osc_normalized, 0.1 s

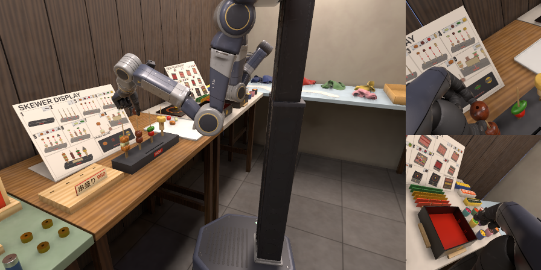R 41 -560 253, 15 -31 -94, 40 -85 34, 96, tips 15 -12 123, 21 106 124, 4 106 125, -13 107 122, -28 104 102. L 463 95 207, -13 -29 -95, -84 53 -5, 13, tips 15 -27 124, 15 -65 125, 7 -44 66, -10 -42 59, -21 -41 53. Base. Camera 40 967 497, 16 -91 -39, -99 -17 -1

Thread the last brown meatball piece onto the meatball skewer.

[0.000, 0.000, 0.000, 0.000, 0.000, 0.000, -1.00, 0.000, 0.000, 0.000, 0.000, 0.000, 0.000, 0.000, 0.000, 0.000, 0.000, 0.000, 0.000, 0.000, 0.000, 0.000, -0.002, 0.002, -0.022, 0.000, 0.000, 0.000, 1.00, 0.000, 0.000, 0.000, 0.000, 0.000, 0.000, 0.000, 0.000, 0.000, 0.000, 0.000, 0.000, 0.000, 0.000, 0.000, 0.000, 0.000, 0.000]
